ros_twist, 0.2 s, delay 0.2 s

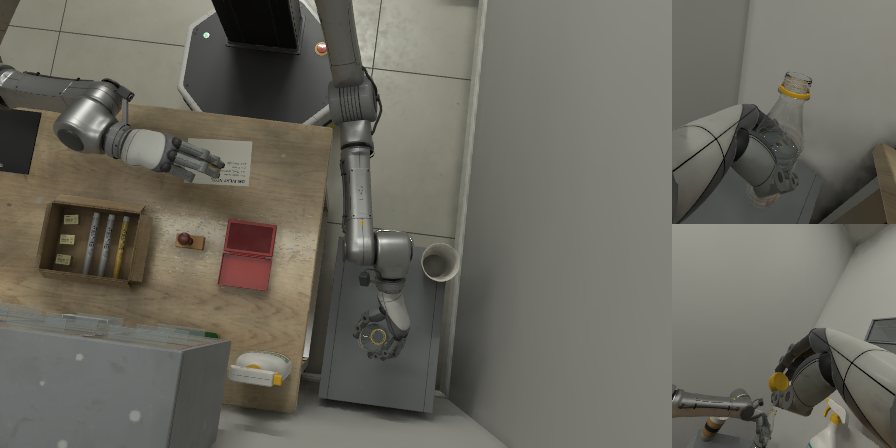R 545 106 453, 14 77 -62, 20 59 78, 23, tips 15 29 134, 26 70 135, 7 68 135, -11 46 60. L 832 438 144, 62 -49 -61, -64 -77 -2, 38, tips 14 -21 134, 25 -71 134, 7 -80 135, -12 -84 131. Camera 777 378 1495, -15 -3 -99, -13 99 -1

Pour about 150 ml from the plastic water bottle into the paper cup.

right_twist: {linear: {x: 0.000, y: 0.000, z: 0.000}, angular: {x: 0.00, y: 0.00, z: 0.00}}
right_gripper: {position: 0.009}
right_thumb: {thumb_x: 0.000, thumb_y: 0.000, thumb_z: 0.000}
right_index: {index_x: 0.000, index_y: 0.000, index_z: 0.000}
right_middle: {middle_x: 0.000, middle_y: 0.000, middle_z: 0.000}
right_ring: {ring_x: 0.000, ring_y: 0.000, ring_z: 0.000}
left_twist: {linear: {x: -0.145, y: 0.030, z: 0.108}, angular: {x: 0.24, y: 0.14, z: 0.29}}
left_gripper: {position: 0.023}
left_thumb: {thumb_x: 0.000, thumb_y: 0.000, thumb_z: 0.000}
left_index: {index_x: 0.000, index_y: 0.000, index_z: 0.000}
left_middle: {middle_x: 0.000, middle_y: 0.000, middle_z: 0.000}
left_ring: {ring_x: 0.000, ring_y: 0.000, ring_z: 0.000}
